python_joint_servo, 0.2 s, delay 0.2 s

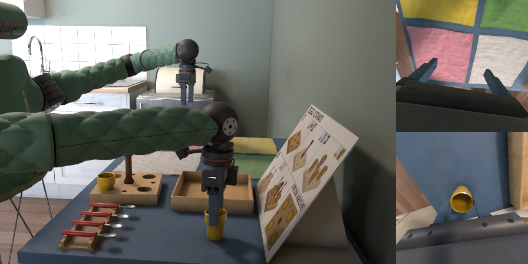R joints 96 47 -94 92 -86 89 -135, 853 -284 57, 0 1 -100, 1 100 1, 48. L joints 128 75 -112 119 106 -99 44, 606 444 200, 0 0 -100, 0 -100 0, 110. Torso joints 462. Base. Camera 976 -1058 419, -20 95 -22, 98 21 2
right.servo_j([1.671, 0.820, -1.640, 1.604, -1.501, 1.560, -2.353])
right.gripper.move(0.048)
left.servo_j([2.237, 1.309, -1.949, 2.079, 1.842, -1.719, 0.759])
left.gripper.move(0.110)
torso.move(0.462)
base.move(0.000, 0.000, 0.000)

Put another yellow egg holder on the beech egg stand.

right.servo_j([1.716, 0.818, -1.608, 1.608, -1.468, 1.622, -2.344])
right.gripper.move(0.044)
